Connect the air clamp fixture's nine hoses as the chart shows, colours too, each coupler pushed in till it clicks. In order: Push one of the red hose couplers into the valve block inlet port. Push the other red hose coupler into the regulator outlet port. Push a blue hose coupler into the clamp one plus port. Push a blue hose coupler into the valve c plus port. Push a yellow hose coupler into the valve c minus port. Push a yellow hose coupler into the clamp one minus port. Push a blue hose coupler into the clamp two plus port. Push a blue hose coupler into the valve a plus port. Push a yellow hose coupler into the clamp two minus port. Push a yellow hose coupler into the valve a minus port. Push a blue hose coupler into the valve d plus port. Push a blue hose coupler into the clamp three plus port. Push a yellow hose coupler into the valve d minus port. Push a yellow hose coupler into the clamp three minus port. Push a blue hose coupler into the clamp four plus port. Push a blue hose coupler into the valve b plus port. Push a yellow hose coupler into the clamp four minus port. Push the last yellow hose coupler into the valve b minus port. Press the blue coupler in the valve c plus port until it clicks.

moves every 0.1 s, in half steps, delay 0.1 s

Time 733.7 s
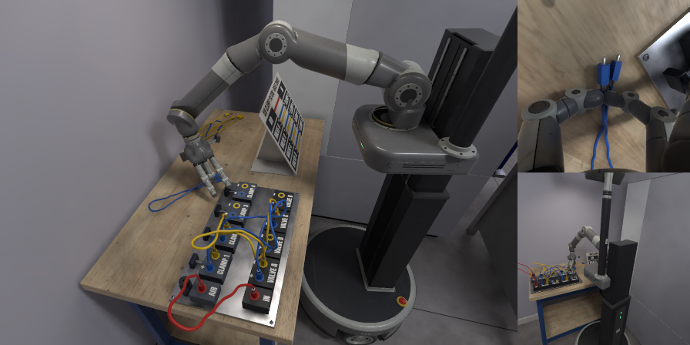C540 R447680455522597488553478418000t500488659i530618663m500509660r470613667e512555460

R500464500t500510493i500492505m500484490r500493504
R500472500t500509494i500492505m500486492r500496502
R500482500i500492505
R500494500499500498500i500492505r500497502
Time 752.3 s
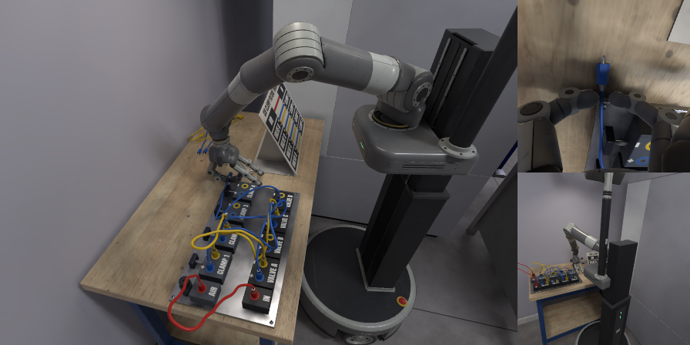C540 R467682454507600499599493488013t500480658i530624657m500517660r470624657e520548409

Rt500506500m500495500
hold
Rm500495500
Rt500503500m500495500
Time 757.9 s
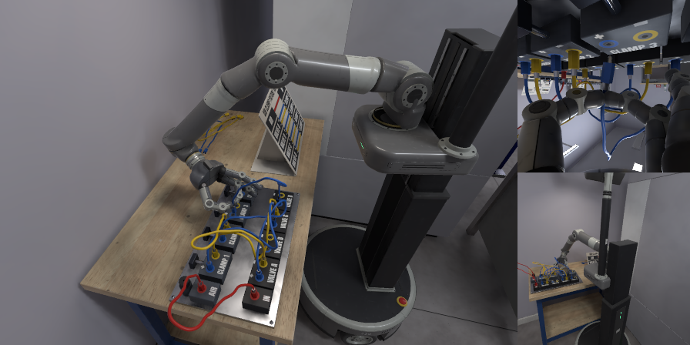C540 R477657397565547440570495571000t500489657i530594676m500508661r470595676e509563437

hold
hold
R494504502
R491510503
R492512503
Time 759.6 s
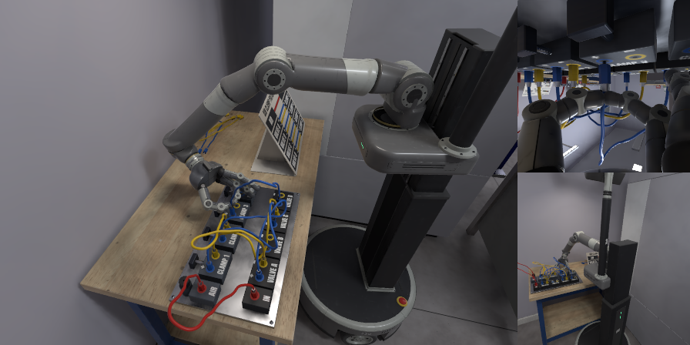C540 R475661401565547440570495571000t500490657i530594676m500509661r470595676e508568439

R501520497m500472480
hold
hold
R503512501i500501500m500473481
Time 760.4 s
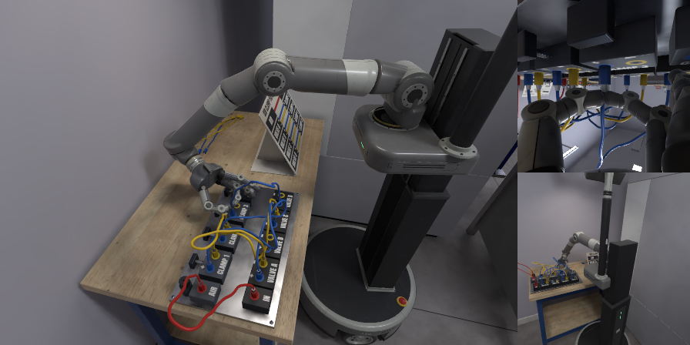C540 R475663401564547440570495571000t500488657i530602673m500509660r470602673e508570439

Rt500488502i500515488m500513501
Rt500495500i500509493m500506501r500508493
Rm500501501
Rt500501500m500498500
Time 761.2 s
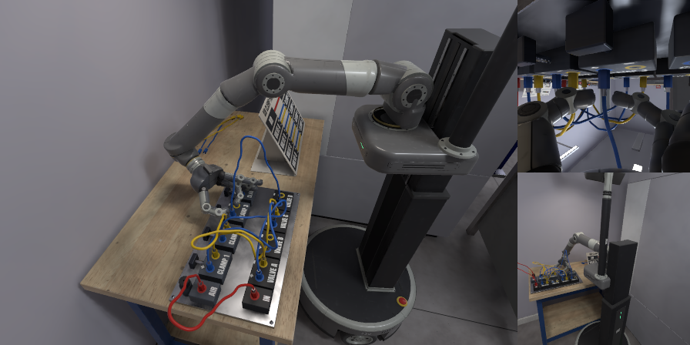C540 R475664401565547440570495571021t500477658i530625657m500521660r470622660e508571439

Rr500503497
hold
hold
hold
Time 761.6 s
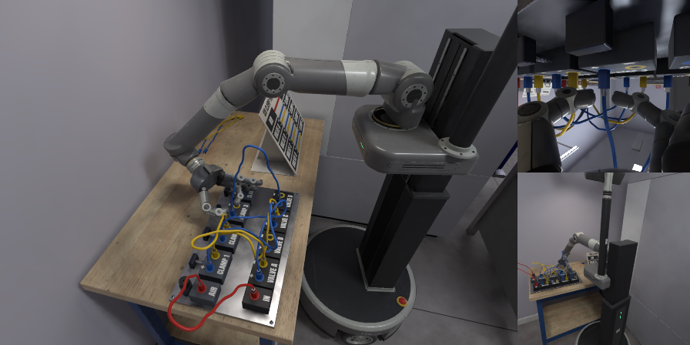C540 R475664401565547440570495571021t500477658i530625657m500521660r470621660e508571439

Rr500503497
hold
hold
R497496503r500503497
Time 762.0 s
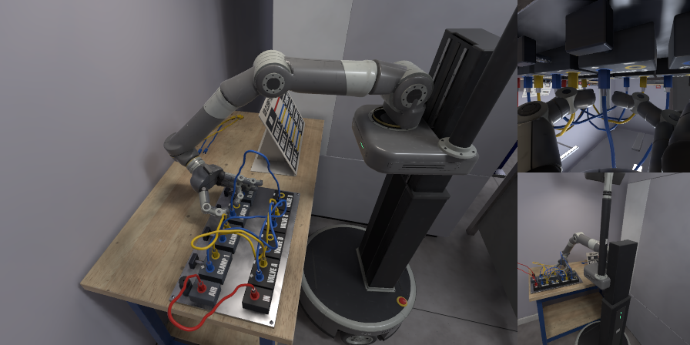C540 R475664401565547440570495571021t500477658i530625657m500521660r470620661e508571439

R492492507
R486484513r500503497
R478478522r500503497
R469470532r500503497
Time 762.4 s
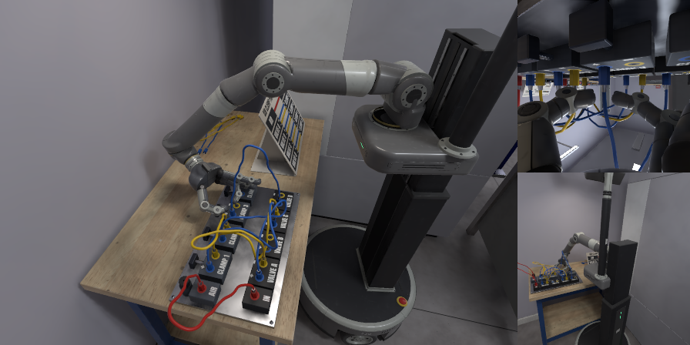C540 R473662402565547440570495571021t500477658i530625657m500521660r470618662e507571440

R461464539r500503497
R457464547504504499500
R459468552508510497500r500505496
R461478564516518497500
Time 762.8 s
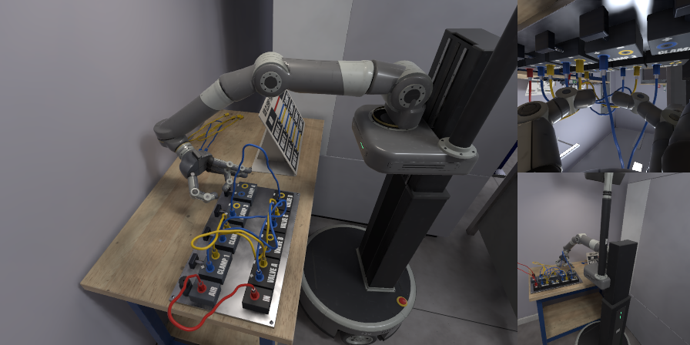C540 R465655411564548440571494570021t500477658i530625657m500521660r470616665e507574448

R463486578525528493500r500505496
R464492586529536492500r500505496
R465496588532540493500r500504496
R466496590532542493500
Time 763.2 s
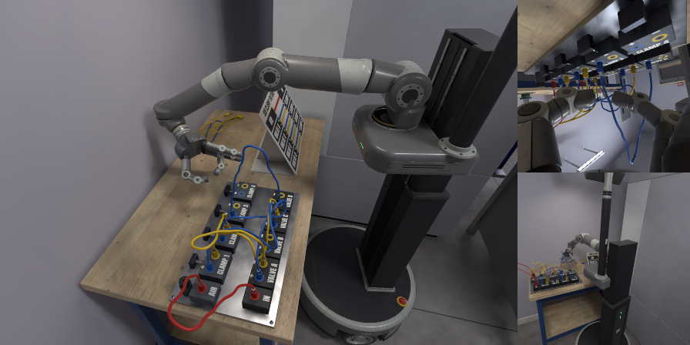C540 R456652427554556437583479552021t500477658i530625657m500521660r470621660e508573456

R465496588532542493500r500504496
R467498590530542494500
R465498588528544495500
R465498588528546495500
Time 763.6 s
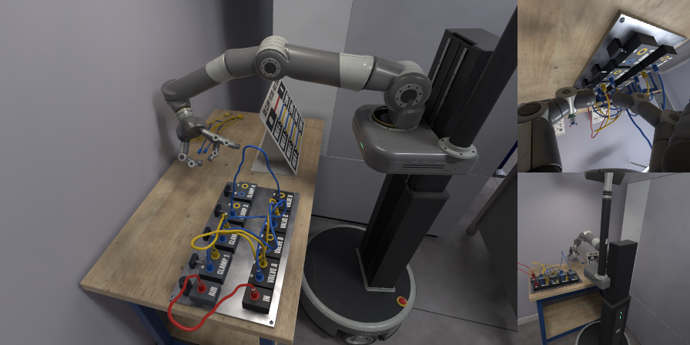C540 R448651447537568437593466517021t500477658i530625657m500521660r470621660e510567462

R465496588528546497500
R465496588527546497500
R465498588523546499500r500505496
R465500590523548499500
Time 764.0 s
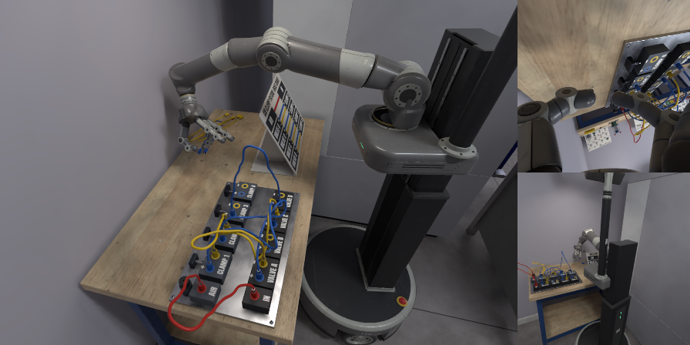C540 R440651467518579442590463476021t500477658i530625657m500521660r470621660e512563467

R465500588521548499500r500503497
R464500586520550502500
R464504586520550504500
R466512586518550504500
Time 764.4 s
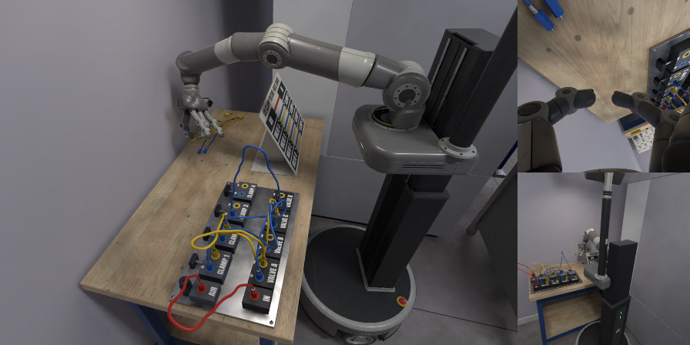C540 R432651487499588452573468440021t500477658i530625657m500521660r470625657e513562471

R467520583518550504500
R467532581517550507500
R465538578516550509500
R467544575514550510500
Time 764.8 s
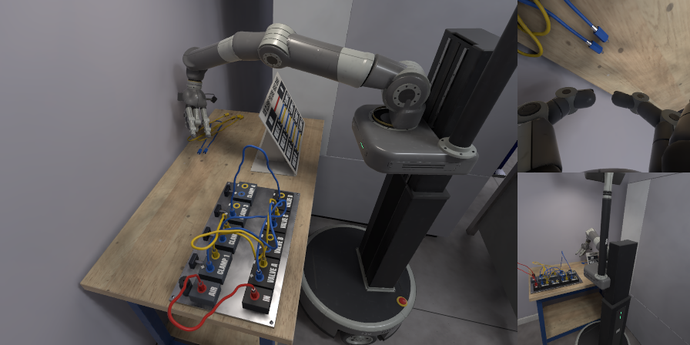C540 R424656507481593467545479413021t500477658i530625657m500521660r470625656e513563473

R468546572512548511500
R474548560511538509500
R481548543509528507500
R488538521504516507500
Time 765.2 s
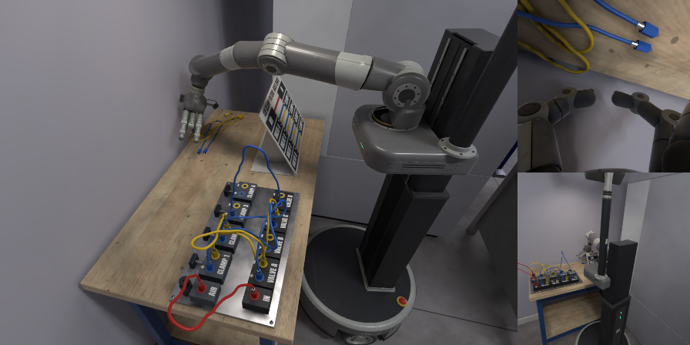C540 R417665523467593485513488402021t500477658i530625657m500521660r470625656e512570474

R496526506503506503500
R499516498
hold
R499500498501500502500
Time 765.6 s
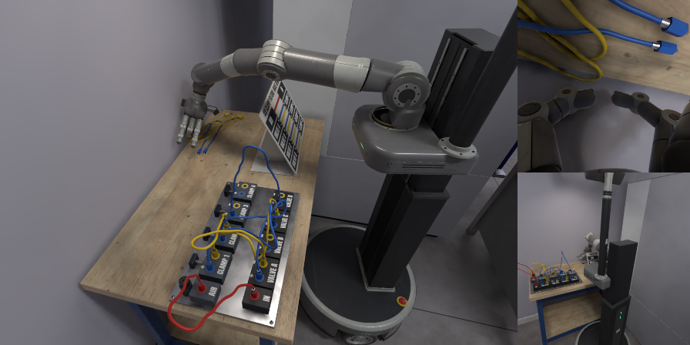C540 R416672526464592489506491401021t500477658i530625657m500521660r470625656e512574474

hold
R500500500
R500502500t500503500m500498500
R500514500497500499500t500503498i500499501m500496498r500498501
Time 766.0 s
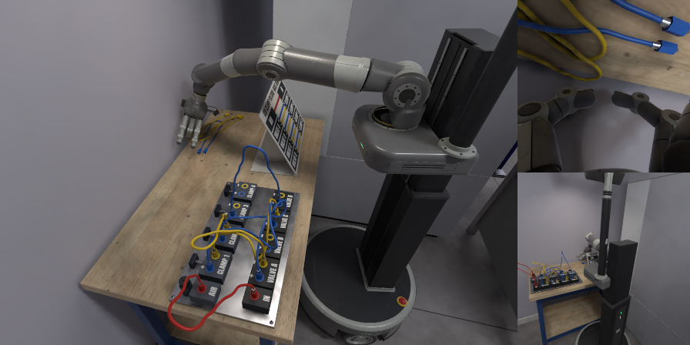C540 R416672526463592490506491401021t500477658i530625657m500521660r470625656e512573473

R498530501496500499500t500501500i500499500m500499500r500500501
R499540503496500499500t500503498i500499501m500494498r500498502
R498538501t500500501i500501499m500500501r500501499
R500532500498500501500t500502499i500499501m500496499r500499501
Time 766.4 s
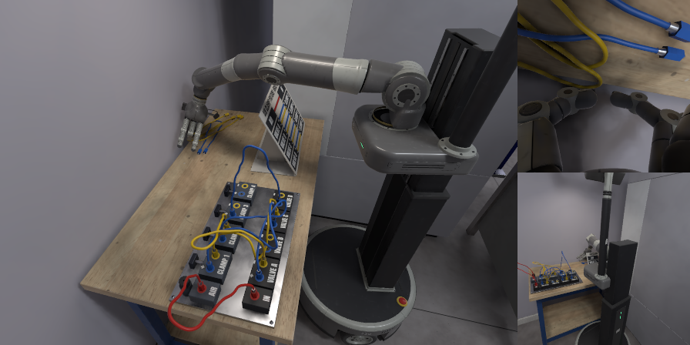C540 R415677526464592487506489401016t500479657i530624658m500518659r470624657e512579476

R499524498t500500501i500500499m500501501r500501499
R500518500i500501499
R500510500
R500506500
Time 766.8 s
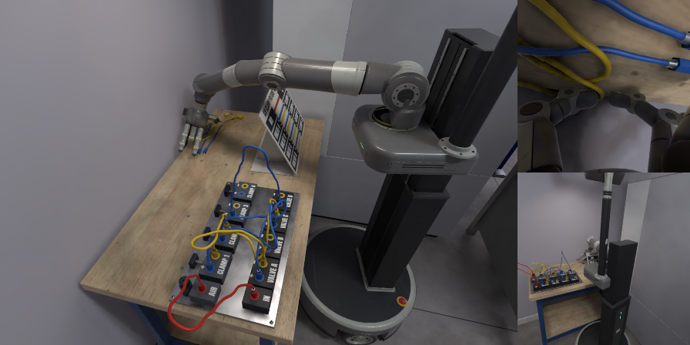C540 R415683526463592487506488401013t500480657i530624657m500517659r470624657e513584478

Rt500500501
hold
hold
R501506497t500501501m500498500
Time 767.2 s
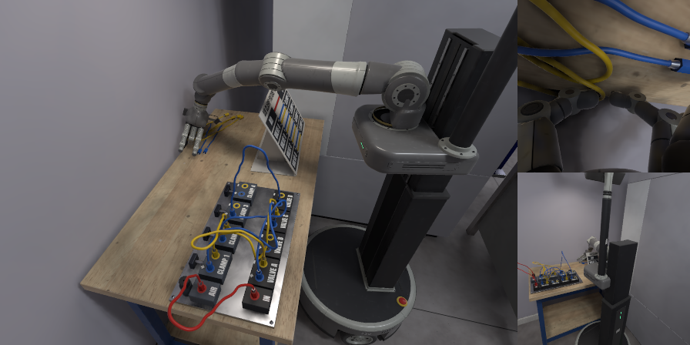C540 R415683527463592487506488401012t500481657i530625656m500517660r470624657e513584478

Rt500504501m500496500
Rm500496500
Rt500504501m500496501
Rt500503501m500496501
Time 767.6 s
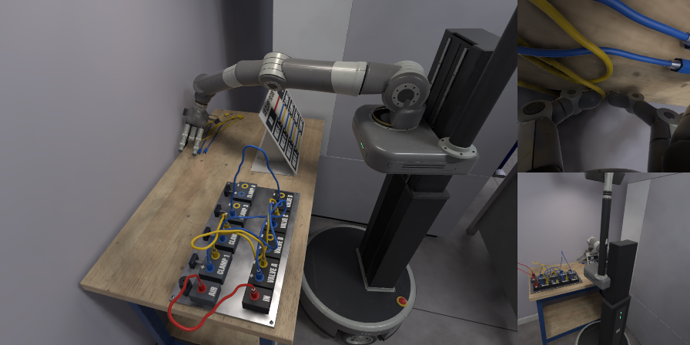C540 R415683527463592487506488401007t500484657i530625656m500514660r470624657e513584478

Rt500503501m500495500
Rt500503501m500494500
Rt500504500m500494499
Rt500501499i500499501m500496497
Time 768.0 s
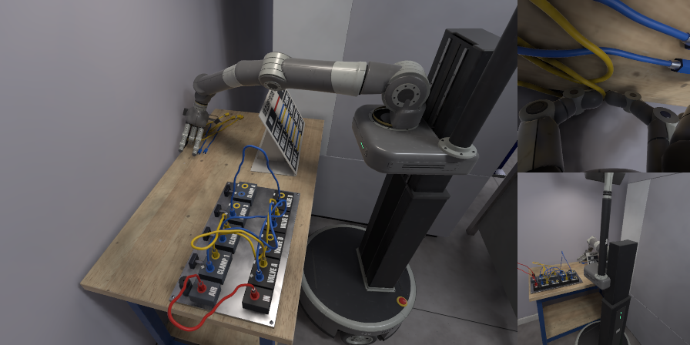C540 R415683527463592487506488401002t500486658i530625656m500511661r470624657e513584478

Rt500508495i500495505m500485490r500496504
Rt500514491i500493506m500476483r500493506
Rt500517489i500493506m500472479r500493506
Rt500516490i500492506m500474480r500492506
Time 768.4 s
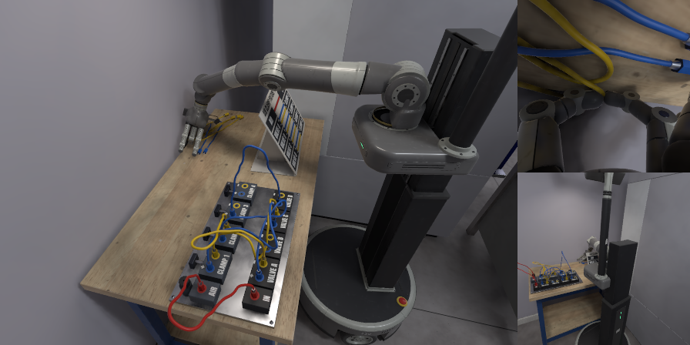C540 R415683527463592487506488401000t500488657i530621660m500509660r470622660e513584478

Rt500515491i500492506m500475481r500492506
Ri500492506r500492506
Ri500492505r500492505
Ri500492505r500492505
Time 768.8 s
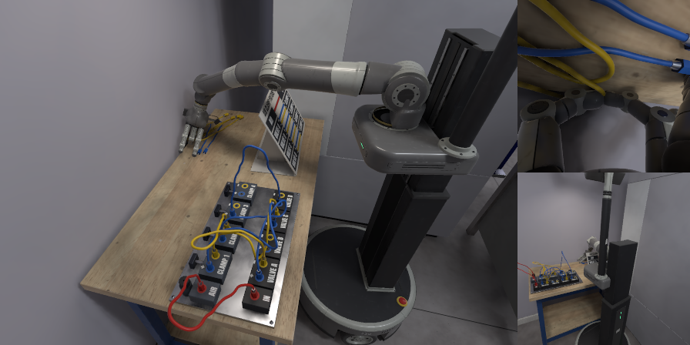C540 R415683526463592487506488401000t500489656i530614666m500507659r470612667e513584478

Ri500492505r500492505
Ri500492505r500492505
R501498502i500492505
R502490506i500492505
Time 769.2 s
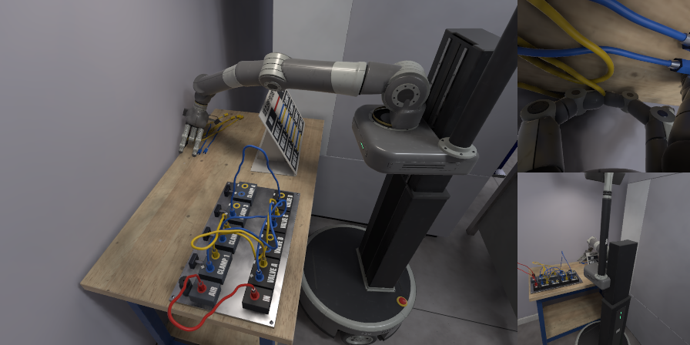C540 R415683526463592486506487401000t500489656i530612667m500508659r470603673e513584478

R504472505i500492505m500474481
R506454506i500492505
R510436505t500513492i500492504m500477484r500499500
R515424507t500510495i500492504m500482489r500497501
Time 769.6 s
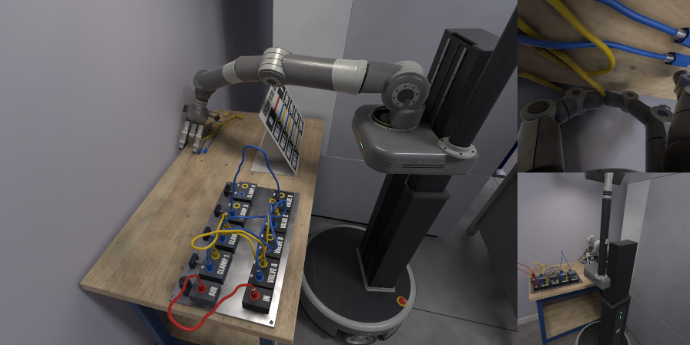C540 R416678527463592486506488401000t500489656i530603673m500507660r470599675e513579477

R517418511t500507497m500487493
R521418518t500508496i500496502m500485491r500497501
R526418525m500486491
R529420530i500499500r500498501
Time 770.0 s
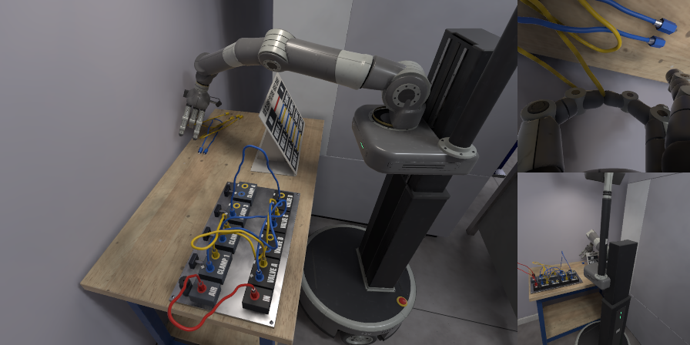C540 R420660530463592487506488401000t500488657i530596676m500508660r470596676e514565475

R531422534t500510494m500483489r500499500
R531422536t500512493m500480487
R531424536t500513492m500478485
R531426536t500512493i500499500m500480487
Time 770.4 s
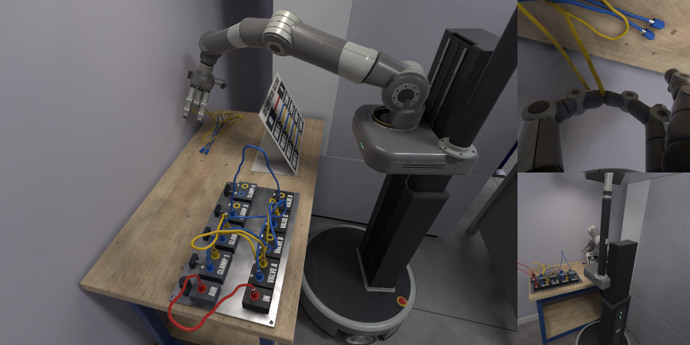C540 R427643537463592487506488401000t500489657i530594677m500507660r470594677e517553476

R529428536t500509495i500498501m500484490r500499501
R527432535t500508496m500487492
R526440531i500500501
R523446530i500501499r500500499
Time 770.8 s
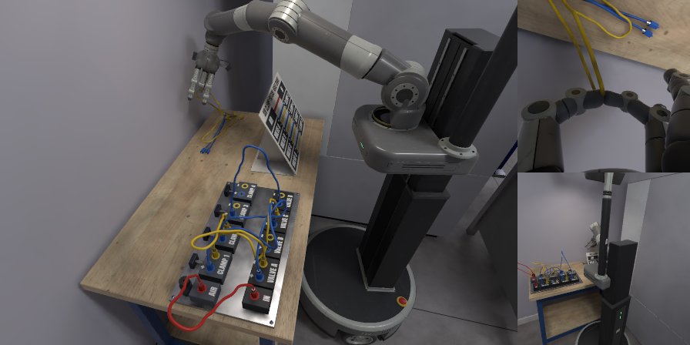C540 R433627545463592487506488401000t500488658i530593677m500507660r470593677e522546480

R523450530r500501499
R523448530
R522448528
R519450525i500501500
